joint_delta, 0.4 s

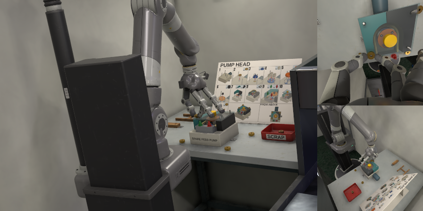R joints 5 16 11 109 -21 64 105, 545 45 128, 0 1 -100, -42 -91 -1, 18, tips 0 -19 175, 30 126 156, 0 23 178, -30 126 155. Torso joints 655. Camera -987 -660 597, 84 48 -24, 46 -87 -16

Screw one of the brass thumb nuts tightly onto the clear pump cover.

R430499416497525502946483t500510496i500500500m500490497r500500500
